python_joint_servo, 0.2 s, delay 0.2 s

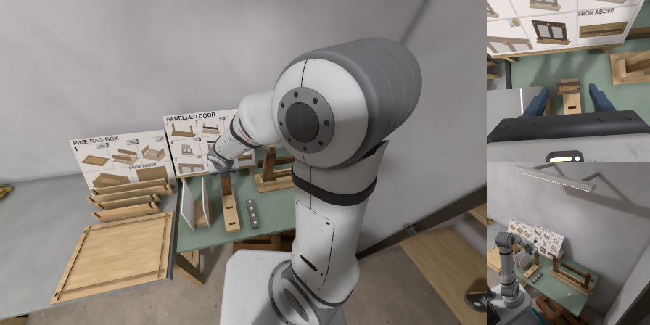R joints -39 12 129 -32 19 54, 445 263 220, 40 10 -91, 25 -97 0, 72. Torso joints 535. Base. Camera 3 155 766, 68 4 -73, 6 -100 0
arm.servo_j([-0.683, 0.209, 2.257, -0.563, 0.335, 0.936])
arm.gripper.move(0.072)
torso.move(0.535)
base.move(0.000, 0.000, 0.000)

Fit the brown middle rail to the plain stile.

arm.servo_j([-0.670, 0.315, 2.256, -0.791, 0.245, 1.160])
